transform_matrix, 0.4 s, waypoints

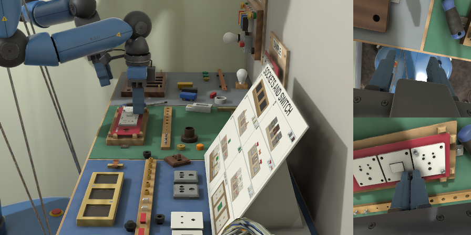R 387 -104 42, 0 0 -100, 1 100 0, 6. L 280 75 75, 26 0 -97, 0 -100 0, 54. Base. Camera 483 -1483 510, 0 94 -34, 100 0 1
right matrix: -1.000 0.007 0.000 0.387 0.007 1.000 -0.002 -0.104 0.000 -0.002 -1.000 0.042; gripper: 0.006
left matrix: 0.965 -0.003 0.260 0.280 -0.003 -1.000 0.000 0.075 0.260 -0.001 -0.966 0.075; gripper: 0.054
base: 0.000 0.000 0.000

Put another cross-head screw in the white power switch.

right matrix: -1.000 0.020 -0.002 0.386 0.020 1.000 0.000 -0.104 0.002 0.000 -1.000 0.043; gripper: 0.021
left matrix: 0.965 0.007 0.263 0.280 0.008 -1.000 -0.004 0.074 0.263 0.006 -0.965 0.075
